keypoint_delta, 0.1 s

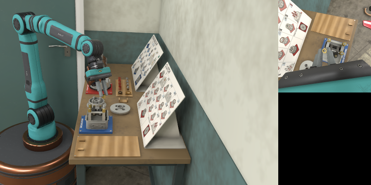R -130 611 1224, 29 85 -44, -83 0 -56, 15. Camera 776, 3 44 90, 100 -7 0

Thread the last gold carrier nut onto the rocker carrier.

R503509489487500490511500507
